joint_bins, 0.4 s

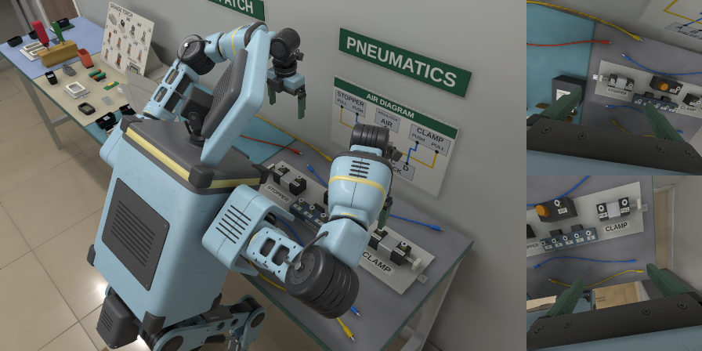R joints 67 126 -3 123 135 -100 25, 279 -414 278, 0 0 -100, 0 -100 0, 110. L joints 157 9 -88 80 122 -102 74, 465 -3 292, 0 0 -100, 0 -100 0, 110. Torso joints 303. Base. Camera -315 -760 1035, 48 55 -69, 71 -70 -7

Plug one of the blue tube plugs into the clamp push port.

128 128 128 128 128 128 128 255 128 128 128 128 128 128 128 255 128 144 103 124
